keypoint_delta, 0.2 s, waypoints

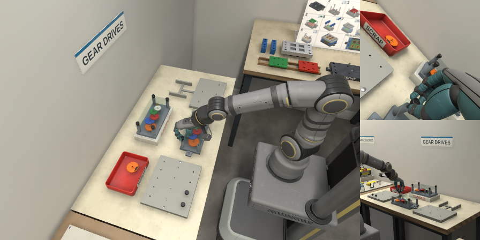R 5 714 533, -4 100 1, -95 -4 30, 6, tips 13 30 104, 21 48 105, 5 49 105. Base. Camera 791, -1 75 66, 100 1 0

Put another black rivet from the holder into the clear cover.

R500505500494500501505501498t501514495i498493497m500492497 B500500500
